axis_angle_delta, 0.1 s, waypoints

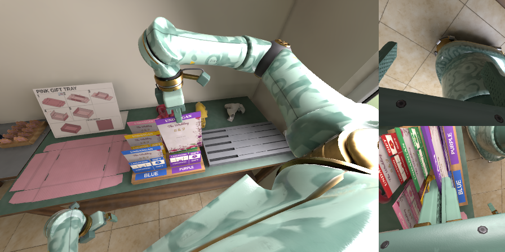R 384 -170 1143, -4 -9 -100, -93 37 0, 3. L 346 264 736, 0 0 -100, 0 -100 0, 110. Base. Head -32 48. Camera 113 -42 1434, 57 -35 -74, -53 -85 0

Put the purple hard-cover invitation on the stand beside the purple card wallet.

right position: 0.0 0.0 -0.3; rotation: 0.77 -0.15 0.62 0.1; gripper: 0.0
left position: 0.0 0.0 0.0
base: 0.0 0.0 0.0
head: 0.8 0.4
